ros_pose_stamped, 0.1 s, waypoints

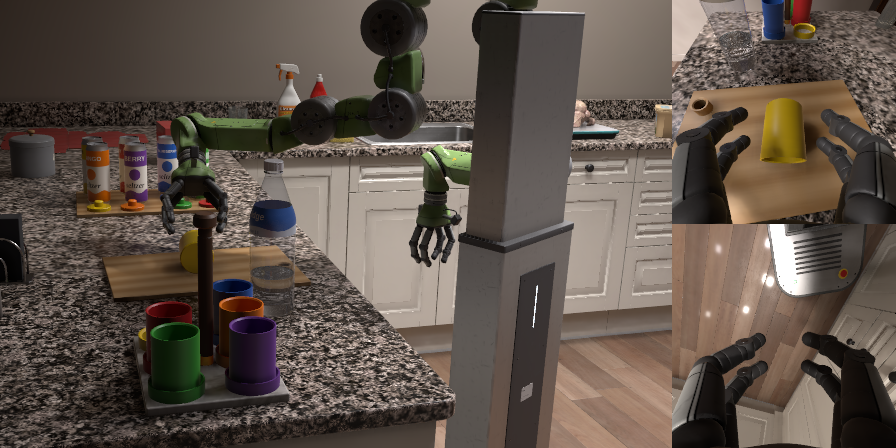R 247 -199 809, 0 0 -100, 12 99 0, 40, tips 18 -28 147, 18 28 146, -18 28 146, -18 -28 146. L 335 499 1009, -65 46 -60, 57 82 0, 81, tips 19 49 147, 18 -49 147, -18 -49 147, -18 49 147. Base. Camera -1019 1530 1471, 66 -71 -26, -73 -69 3
right_pose: {position: {x: 0.2475, y: -0.1994, z: 0.8090}, orientation: {x: 0.061, y: 0.998, z: -0.002, w: 0.002}}
right_gripper: {position: 0.0397}
right_thumb: {thumb_x: 0.0184, thumb_y: -0.0276, thumb_z: 0.1466}
right_index: {index_x: 0.0184, index_y: 0.0281, index_z: 0.1462}
right_middle: {middle_x: -0.0184, middle_y: 0.0281, middle_z: 0.1462}
right_ring: {ring_x: -0.0184, ring_y: -0.0281, ring_z: 0.1462}
left_pose: {position: {x: 0.3353, y: 0.4989, z: 1.0089}, orientation: {x: -0.270, y: -0.854, z: -0.133, w: 0.424}}
left_gripper: {position: 0.0815}
left_thumb: {thumb_x: 0.0187, thumb_y: 0.0489, thumb_z: 0.1470}
left_index: {index_x: 0.0184, index_y: -0.0486, index_z: 0.1469}
left_middle: {middle_x: -0.0184, middle_y: -0.0488, middle_z: 0.1467}
left_ring: {ring_x: -0.0184, ring_y: 0.0485, ring_z: 0.1467}
base: {forward: 0.0000, left: 0.0000, turn_left: 0.000}

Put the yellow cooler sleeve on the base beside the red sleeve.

right_pose: {position: {x: 0.2476, y: -0.1994, z: 0.8084}, orientation: {x: 0.061, y: 0.998, z: -0.001, w: 0.001}}
right_gripper: {position: 0.0402}
right_thumb: {thumb_x: 0.0184, thumb_y: -0.0278, thumb_z: 0.1467}
right_index: {index_x: 0.0184, index_y: 0.0284, index_z: 0.1463}
right_middle: {middle_x: -0.0184, middle_y: 0.0284, middle_z: 0.1463}
right_ring: {ring_x: -0.0184, ring_y: -0.0284, ring_z: 0.1463}
left_pose: {position: {x: 0.3357, y: 0.5017, z: 0.9756}, orientation: {x: -0.283, y: -0.852, z: -0.140, w: 0.419}}
left_gripper: {position: 0.0820}
left_index: {index_x: 0.0184, index_y: -0.0495, index_z: 0.1470}
left_middle: {middle_x: -0.0184, middle_y: -0.0490, middle_z: 0.1471}
left_ring: {ring_x: -0.0184, ring_y: 0.0489, ring_z: 0.1467}
base: {forward: -0.0004, left: 0.0002, turn_left: 0.000}
